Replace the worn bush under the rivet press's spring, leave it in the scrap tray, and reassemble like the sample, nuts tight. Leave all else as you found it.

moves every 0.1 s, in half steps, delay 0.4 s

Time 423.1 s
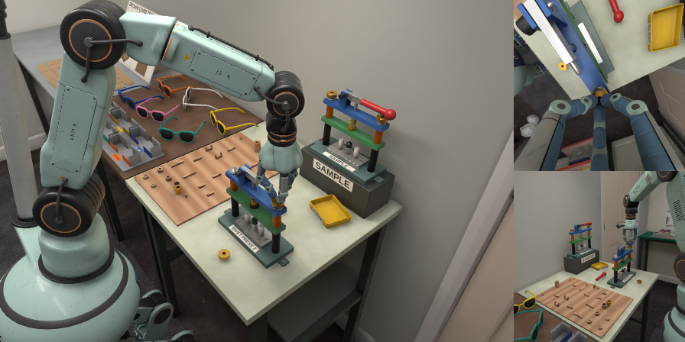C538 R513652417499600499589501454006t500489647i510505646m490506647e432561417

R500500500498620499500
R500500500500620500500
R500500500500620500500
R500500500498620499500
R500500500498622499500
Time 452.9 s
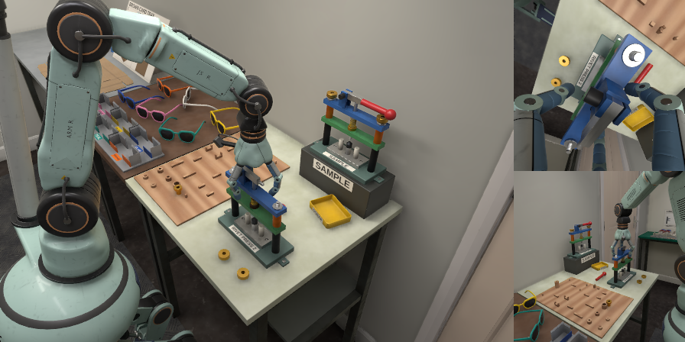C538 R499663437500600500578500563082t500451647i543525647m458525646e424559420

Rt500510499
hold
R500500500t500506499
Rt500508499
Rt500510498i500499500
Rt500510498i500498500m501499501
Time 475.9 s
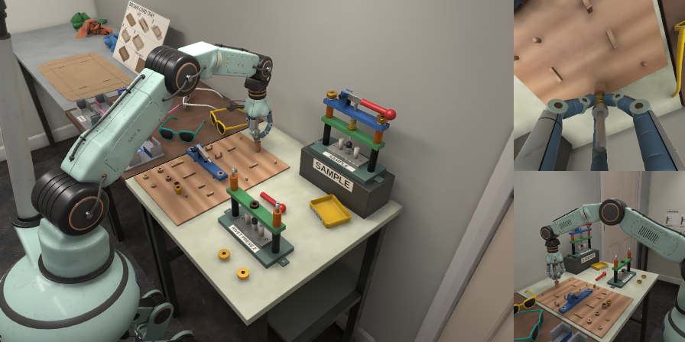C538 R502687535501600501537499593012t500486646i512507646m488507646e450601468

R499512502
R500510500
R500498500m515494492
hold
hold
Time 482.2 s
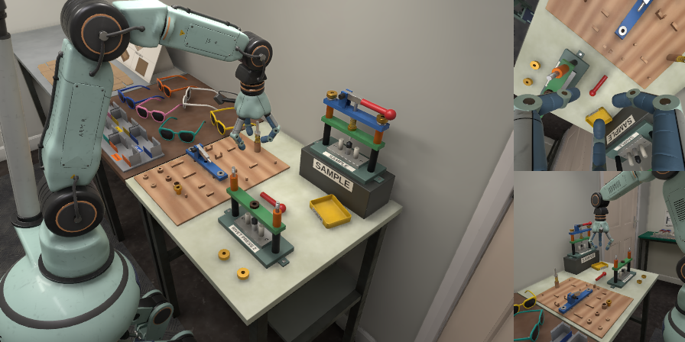C538 R498650467501600502571498571046t500463640i524514633m476514633e427560425

R502554448t500499499i502501502
R501550471t500503498
R500538485
R501526492t500502499
R500518494
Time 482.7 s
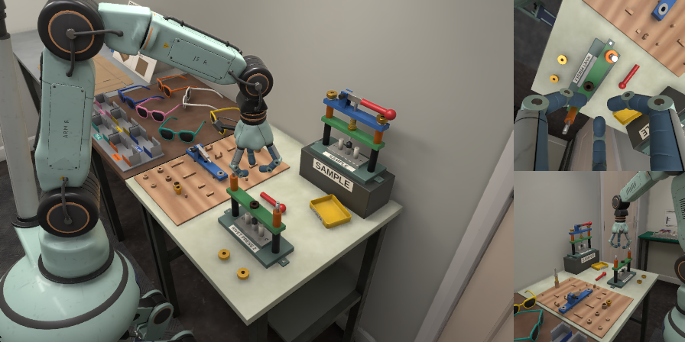C538 R499655440501600502576498565030t500471635i518510630m482510630e421558419

R499512496m499500500
R501508498
hold
hold
hold
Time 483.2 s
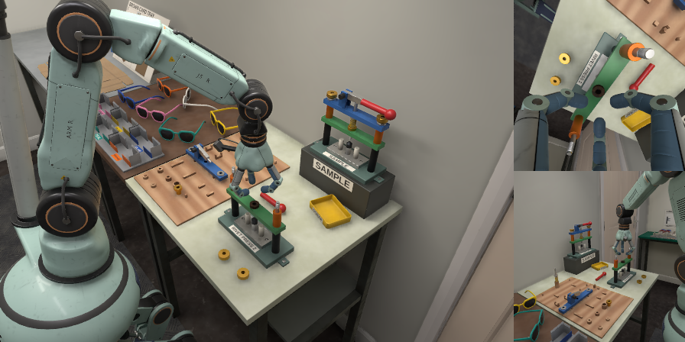C538 R499665435501600501576499565035t500474632i522513633m478513632e425559419

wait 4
R500510500
R500520500
R500528500
R502532501
R500534500
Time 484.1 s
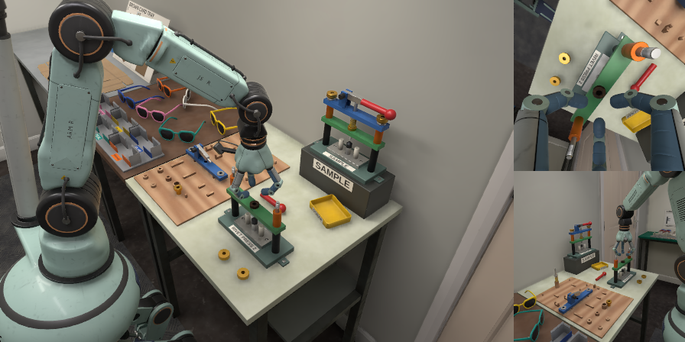C538 R499667435501600501576498565035t500474632i522513633m477513632e426559420

R500530500
R500522500
R500514500
R500508500
hold
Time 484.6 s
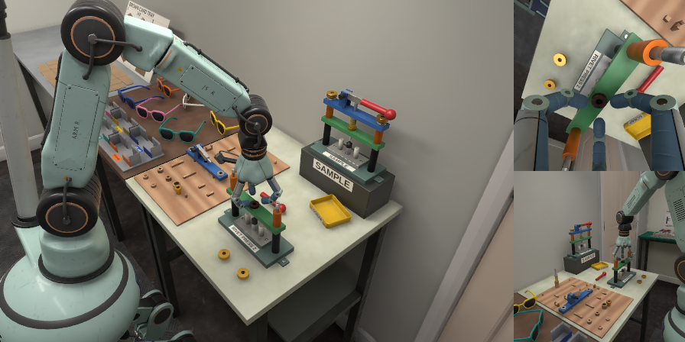C538 R500674435501600501576499565035t500474632i522513633m477513632e429560420

hold
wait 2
R500504500
R500508500
R500508500
R500508500
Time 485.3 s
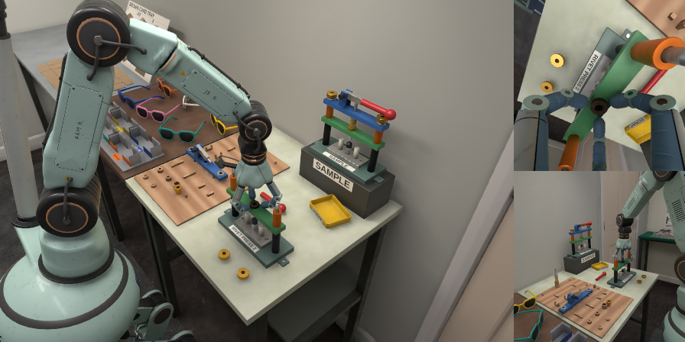C538 R500677435501600501576499565035t500474632i522513633m477513632e431561421

R500508500
R500500500
Ri501501501
hold
hold
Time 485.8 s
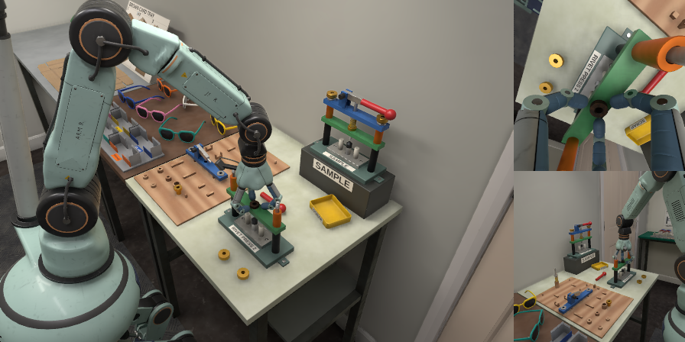C538 R500678435501600501576498565035t500474632i522512632m477513632e432562421

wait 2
Rt500505500i496498500m504498500
R501500498
Ri496498500m504498500
R500500500t500503500i496498500m504498500
Rt500503500i496498500m504498500
Rt500503500i496498500m504498500
Rt500504500i501500500m500500501
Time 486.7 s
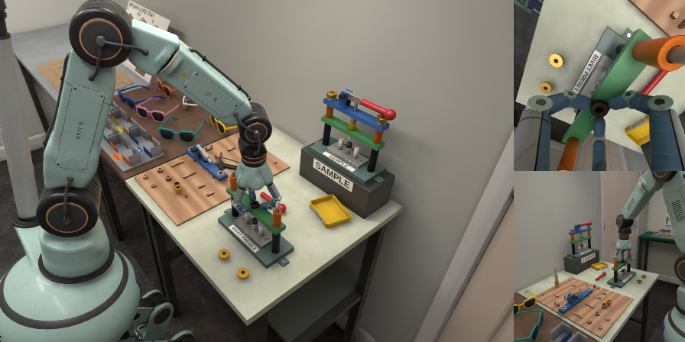C538 R500678435501600501576499565028t500478632i519511632m480511632e432562421

Rt500501499i497498498m503499498
R500502500t500503497i493496495m507496495
Rt500506495i489493492m511494492
R500502500i490494493
Ri490495494m510495494
R500502500
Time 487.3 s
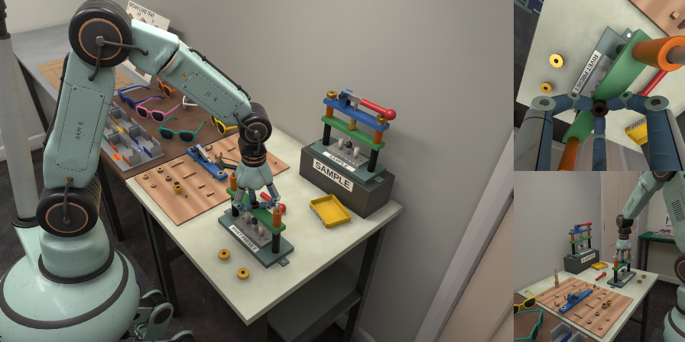C538 R500678435501600501576499565021t500481632i516509632m484509632e432562421

hold
R500504500t500505497
hold
R500502500
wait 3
R500500500
R500498500
R500492500
R500488500
R500486500
R500486500
R500486500
R500486500
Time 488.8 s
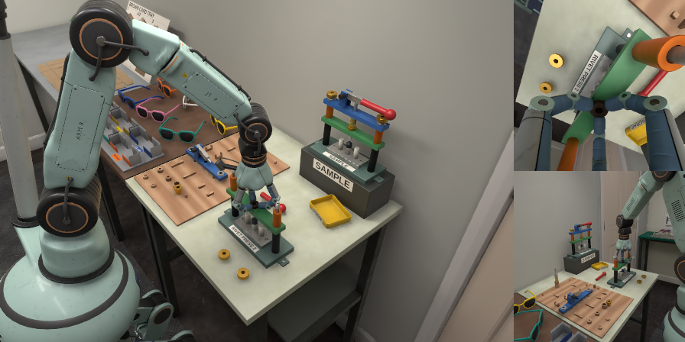C538 R500678435501600501576499565020t500482631i515508631m485509631e432562421

R498486499
R498486499
hold
hold
hold
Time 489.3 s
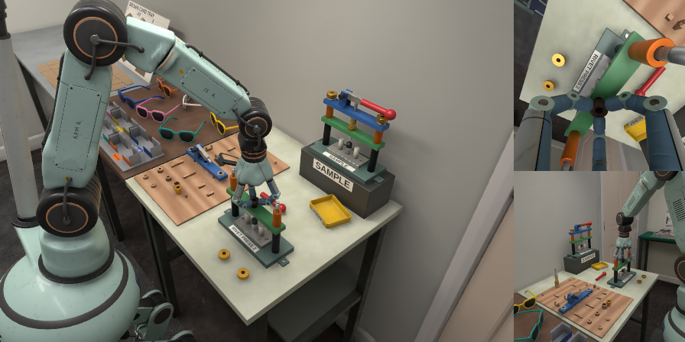C538 R500674435501600501576498565020t500482631i515508631m485509631e429561421

hold
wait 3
R505490504
R514480509
R531478514
R548482520499502502500
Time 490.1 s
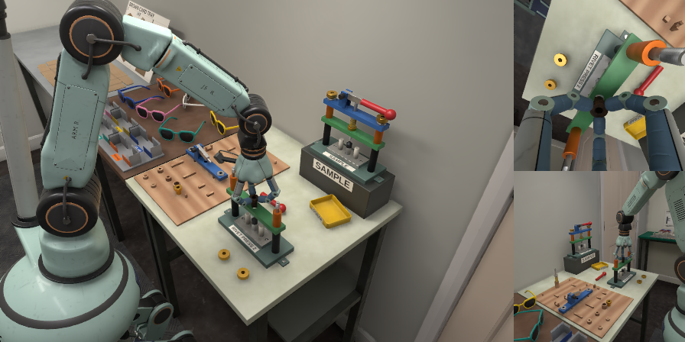C538 R499673435501600501576499565020t500482631i515508631m485509631e429560420

R570492525
R588498528
R597504531501502498500
R599508532
R597518531504502495500
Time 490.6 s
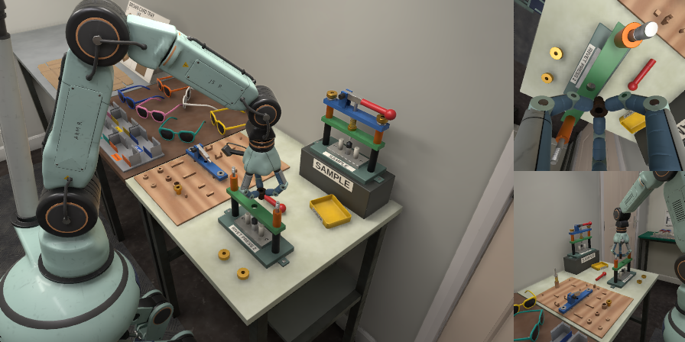C538 R506669438501600501576499564020t500482631i515508631m485509631e432562421

R593528532505502491500
R585532529507502490500i489496494m509494494
R573532528507502490500
R558524521
R541516515504500495500
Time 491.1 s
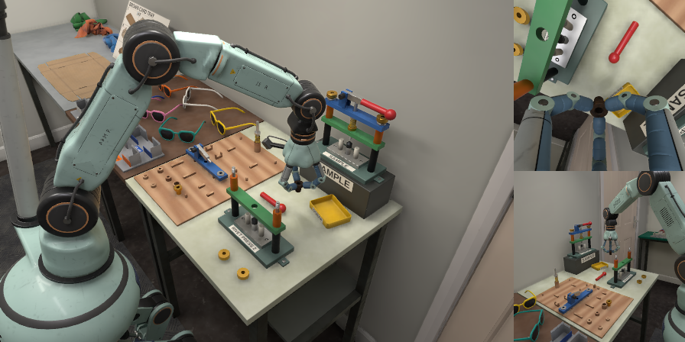C538 R531670446501600501578498563020t500482631i515508631m485509631e453574426

R526512510504500495500
R517508506
R511504504
R508502502501500498500
hold
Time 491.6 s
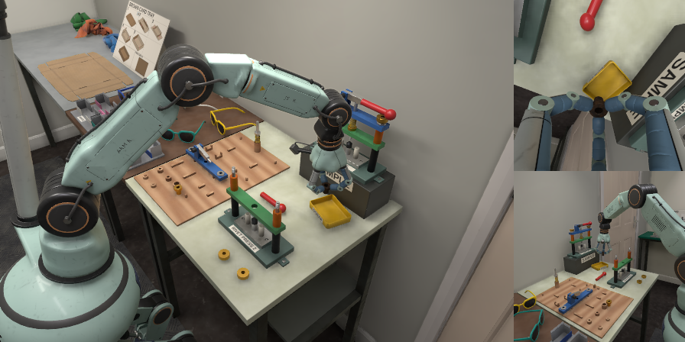C538 R549677452507600506578491562020t500481631i515509631m484508631e465586429

R500500500503500499500
hold
hold
Ri491495494m510496494
hold
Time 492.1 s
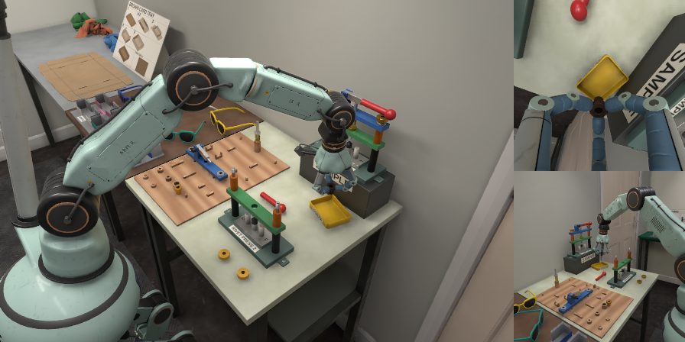C538 R552679453509599507578489562020t500481631i515509631m484508631e467588429

hold
R501510503
R503524505
R503538505
R502550507501500498500
